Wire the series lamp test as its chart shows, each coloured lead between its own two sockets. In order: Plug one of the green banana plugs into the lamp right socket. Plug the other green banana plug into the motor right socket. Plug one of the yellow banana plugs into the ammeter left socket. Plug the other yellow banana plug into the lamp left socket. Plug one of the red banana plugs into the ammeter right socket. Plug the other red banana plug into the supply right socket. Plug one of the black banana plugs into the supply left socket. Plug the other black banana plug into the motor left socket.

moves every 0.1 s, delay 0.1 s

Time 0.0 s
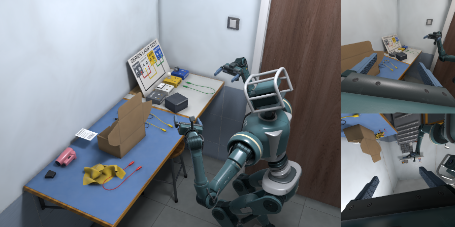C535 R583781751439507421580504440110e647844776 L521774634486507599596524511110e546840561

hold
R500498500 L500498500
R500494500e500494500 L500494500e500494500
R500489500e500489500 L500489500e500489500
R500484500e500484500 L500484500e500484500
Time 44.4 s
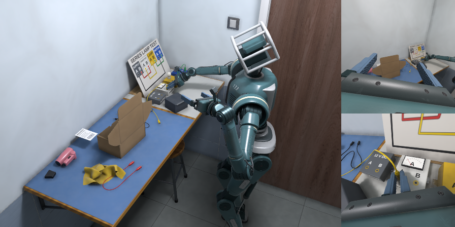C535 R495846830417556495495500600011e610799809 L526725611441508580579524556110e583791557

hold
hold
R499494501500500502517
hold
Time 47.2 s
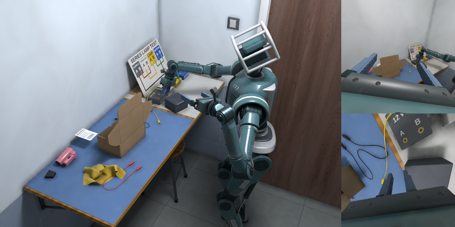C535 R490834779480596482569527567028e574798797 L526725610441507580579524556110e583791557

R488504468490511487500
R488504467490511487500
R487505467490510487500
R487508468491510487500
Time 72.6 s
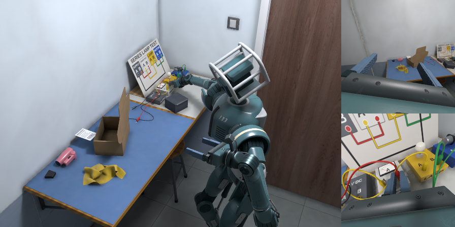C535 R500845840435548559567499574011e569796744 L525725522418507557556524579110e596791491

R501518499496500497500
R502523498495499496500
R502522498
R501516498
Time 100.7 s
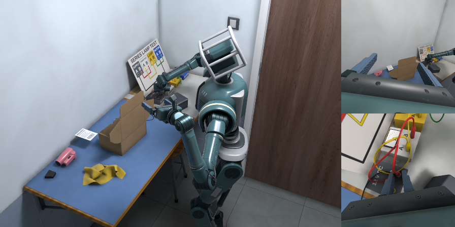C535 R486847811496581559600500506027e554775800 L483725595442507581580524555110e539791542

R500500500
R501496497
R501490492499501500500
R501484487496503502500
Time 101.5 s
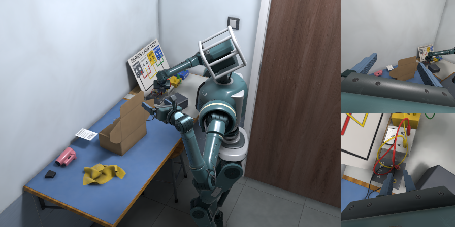C535 R486837802495589546600507497027e557771801 L483725595442507581580524555110e540791542

R486492488484509506500
R481497490484509506500
R479500492484509507500
R478502493484509507500
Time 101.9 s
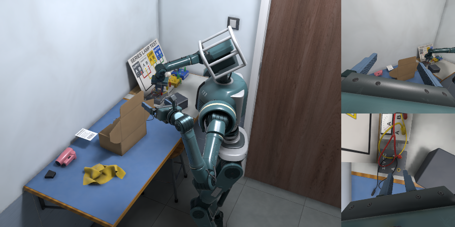C535 R480834798492596528598513484027e556771801 L483725595442507581580524555110e540791542

R478504494484509507500
R478505495484508507500
R478505495484508507500e492502498
R478505495484509507500e492501498
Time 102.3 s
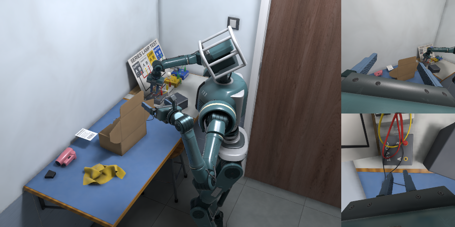C535 R469836795483599503592517466027e553773800 L483725595442507581580524555110e539791542

R478505496485509507500e491505497
R479506496485509507500e492507497
R479507496484509507500
R478506496484509507500
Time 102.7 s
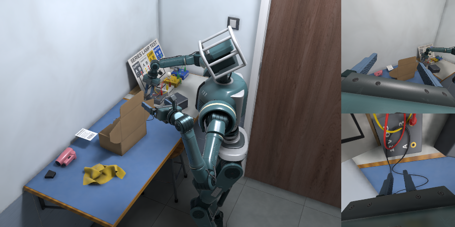C535 R461838793474596486586516452027e549775798 L483725595442507581580524555110e540791542

R478507496484508507500
R479508496485508507500
R480509497485509507500
R482510496484509507500
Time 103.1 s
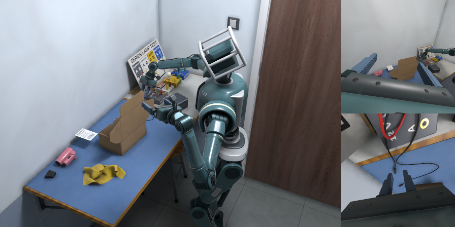C535 R451842791460585466576510436027e545781796 L483725595442507581580524555110e540791542

R484512495484509507500
R487514494486508506500
R490515493488506505500
R494512495492505504500
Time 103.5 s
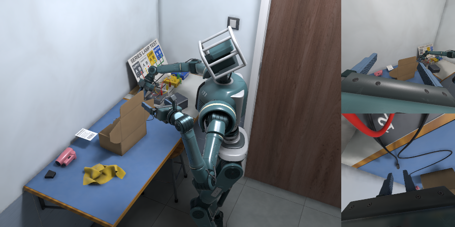C535 R446847789450574455569503428027e542788792 L483725595442507581580524555110e540791542

R497507498495503503500
R499503499
hold
hold
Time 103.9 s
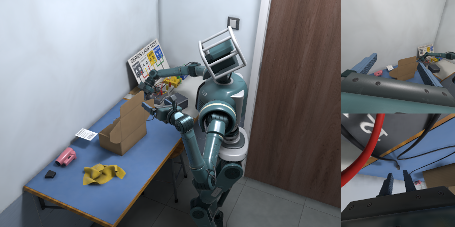C535 R444850788446569452566500425027e542790791 L483725595442507581580524555110e540791542

hold
R494507494500502500495
R488515488500503500500
R486518486
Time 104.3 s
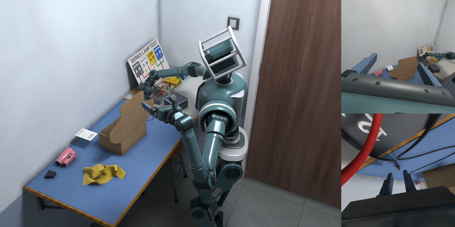C535 R443852787445569453565500424023e540792790 L483725595442507581580524555110e540791542

R487515490
R491510493
R494507495
R497504498
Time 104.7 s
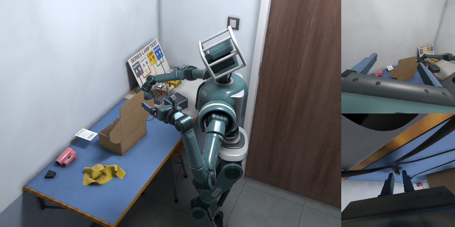C535 R438858782445569454564500423022e536795786 L483725595442507581580524555110e540791542

R498502499
hold
hold
R500500500500500500477
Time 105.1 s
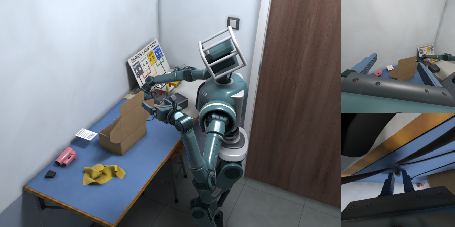C535 R437858782445569454564500423022e535795785 L483725595442507581580524555110e540791542

hold
hold
hold
hold
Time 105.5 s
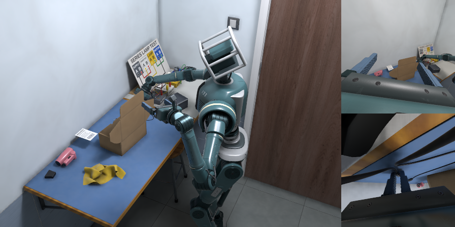C535 R437858782445569454564500423011e535795785 L483725595442507581580524555110e540791542

hold
R500495500
R501488500501500500500
R501480501504498499500
R503476502507495498500
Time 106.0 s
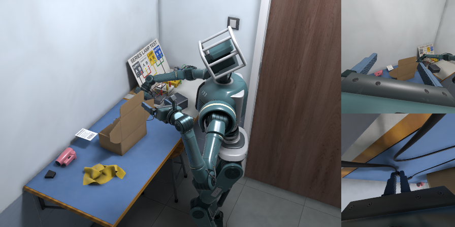C535 R438854782446571455565502424011e537792788 L483725595442507581580524555110e540791542

R508476503510492496500
R514481505514491496500e508477513
R517486506516490496500
R518488506516490495500
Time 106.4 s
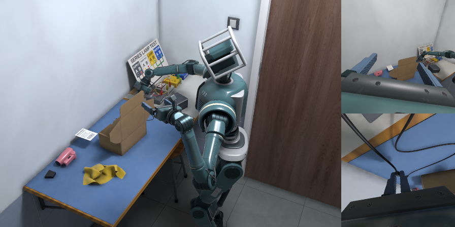C535 R444845784456583465576513436011e540784793 L483725595442507581580524555110e539791542

R518490506515490495500
R518491507516490495500
R518492507516489495500
R518491507516489495500
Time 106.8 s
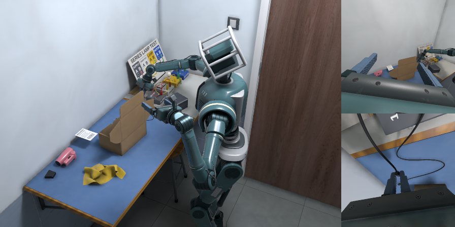C535 R450841787465591478584520450011e543778796 L483725595442507581580524555110e539791542

R518492507516490495500
R519493507516490495500
R519492508515490495500
R519493508515489495500
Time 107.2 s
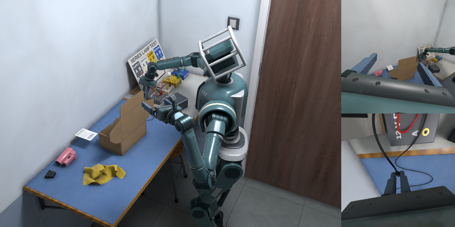C535 R458838790474596496592523469011e547774798 L483725595442507581580524555110e539791542

R519493508516489495500
R519494507516490495500
R519494508516490495500
R519494508516490496500
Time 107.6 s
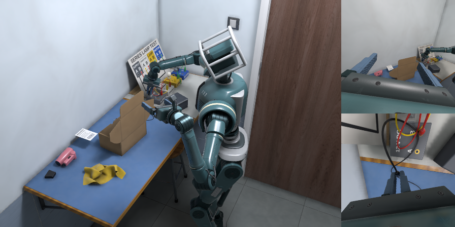C535 R467835794480596518597521492011e550772799 L483725595442507581580524555110e540791542

R519495508516490495500
R519495508516490495500
R519496508516489495500
R519499508516489495500
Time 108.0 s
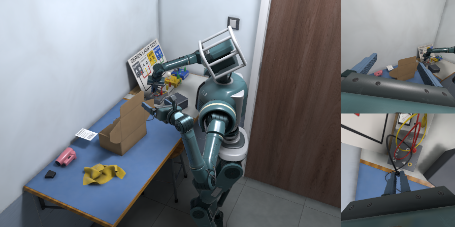C535 R475833797482592535598516509011e555770801 L483725595442507581580524555110e539791542

R517504507516490495500
R514508506515490495500
R509513505514491496500
R503516503512492497500
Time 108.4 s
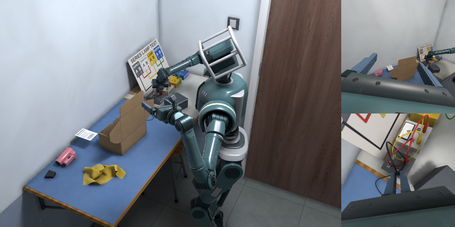C535 R481836799482583552597505525011e557771801 L483725595442507581580524555110e539791542

R500513501509494498500e492503498
R499508501506497498500
hold
hold
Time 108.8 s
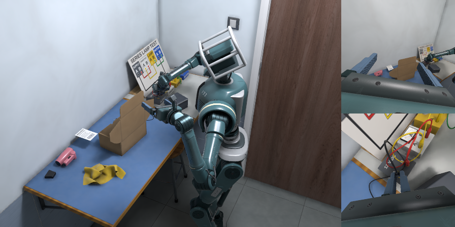C535 R480840800481578559595500531011e554772800 L483725595442507581580524555110e540791542

hold
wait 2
R500503500
R500507501
R500508501
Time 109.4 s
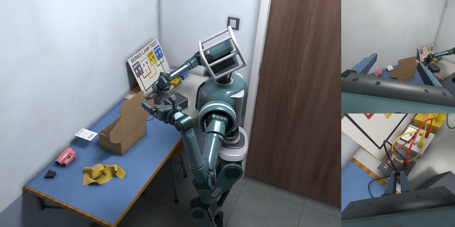C535 R480841800481578559595500531011e554773800 L483725595442507581580524555110e540791542

R500506500
R500505500
R500506500
R500508500
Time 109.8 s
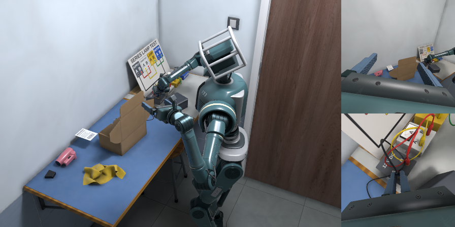C535 R480844800481578559595500531011e553774800 L483725595442507581580524555110e540791542

R500510500
R500513500498500500500
R500517499496499499500
R501518499496499498500
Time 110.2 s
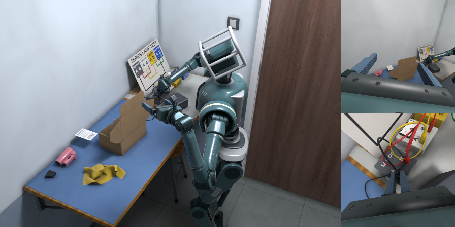C535 R480846800480579559595501531011e553775800 L484725595442507581580524555110e539791542

R501520498495500498500
R501517498495500498500
R501515498496499498500
R501507499499499499500
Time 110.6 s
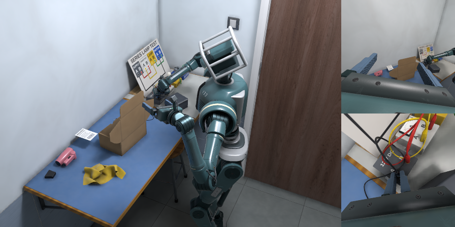C535 R480848800481579558595501530011e552775799 L484725595442507581580524555110e539791542

R500499500501499500500
R500497501501499500500
hold
R500497501501500500500
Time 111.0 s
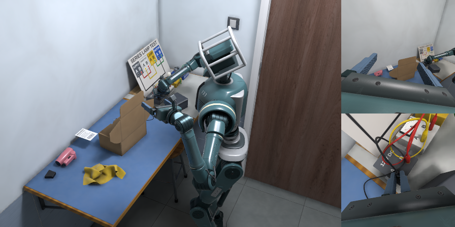C535 R480848800480579558595500532011e553775800 L483725595442507581580524555110e540791542

hold
R500497501501500500516
hold
hold
hold
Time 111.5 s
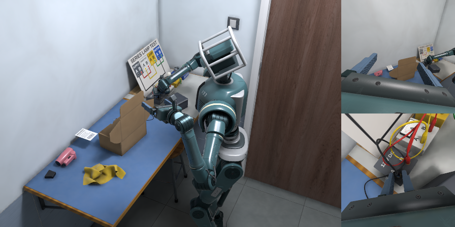C535 R480847800480578559595500532027e553775800 L483725595442507581580524555110e539791542

R500500499
R501496496
R502491492499501500500
R504485487497503502500
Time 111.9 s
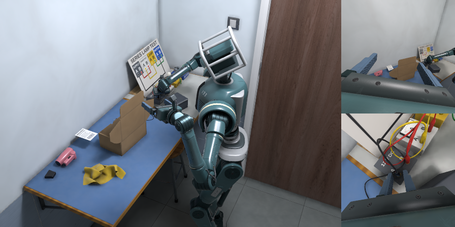C535 R481845799481579559595500531027e553774800 L483725595442507581580524555110e540791542

R504481484494505503500
R500481481490508504500
R494485479487510505500
R487489479486511506500
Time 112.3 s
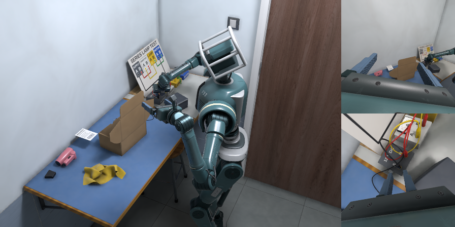C535 R481837791481585550597510520027e554772800 L483725595442507581580524555110e540791542

R482493480486512506500
R480496481485512506500e485497496
R478497482485511506500e486498496
R477498483485511506500
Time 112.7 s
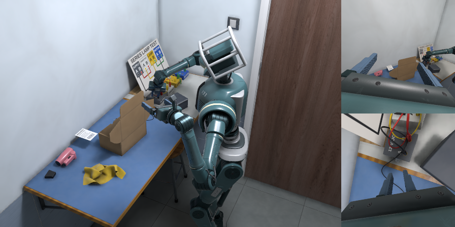C535 R471835782480593531598522497027e548772799 L483725595442507581580524555110e540791542

R477500483486512506500
R476500484486512507500
R476500483485511507500
R476501484485511506500
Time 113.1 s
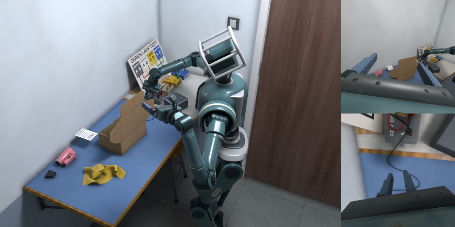C535 R461835774476596514593527475027e543774797 L483725595442507581580524555110e539791542

R476502485486512506500
R475503485486512507500
R475503485486511507500
R475503485485511507500
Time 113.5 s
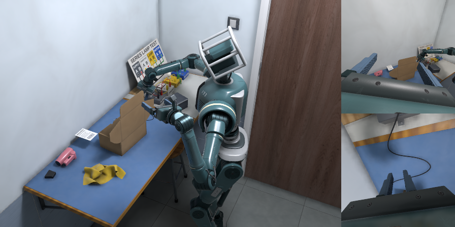C535 R452836769469595501585528456027e539777794 L483725595442507581580524555110e540791542

R475504485485511506500
R474504486486511506500
R475505486486511507500
R475505487486512507500
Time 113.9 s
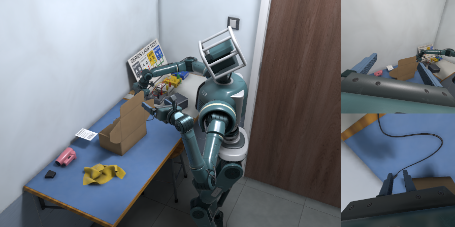C535 R441837763460590487574524437027e535781791 L483725595442507581580524555110e540791542

R476507488486512506500e492510492
R475508488485512507500e492509492
R476510488485512507500
R478513489486511506500
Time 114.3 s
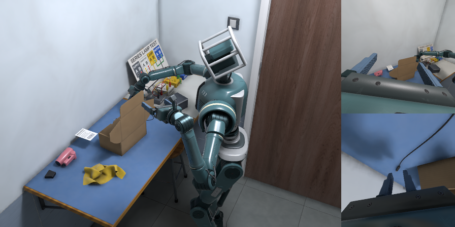C535 R429841757447581475558513419027e531786787 L483725595442507581580524555110e539791542

R480515490486511506500
R484516493487510506500
R489517495489509505500
R494513497493507504500
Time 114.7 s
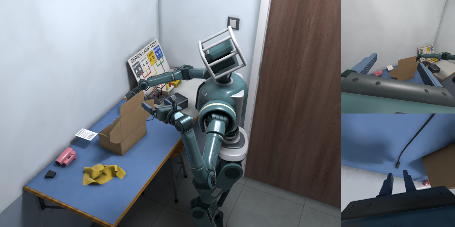C535 R423848754438572469547502412027e530793783 L483725595442507581580524555110e539791542

R497508498496504503500
hold
R500501500499501500500
hold
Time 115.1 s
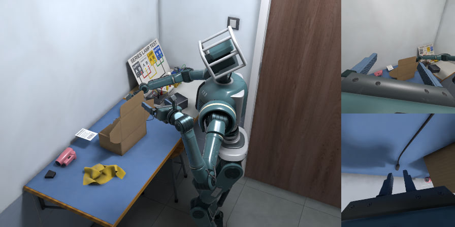C535 R423850754435570469543500410027e531795782 L483725595442507581580524555110e539791542

R500500500500500500500
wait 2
R493507496500501500503
R486514493500503500500
R484517492
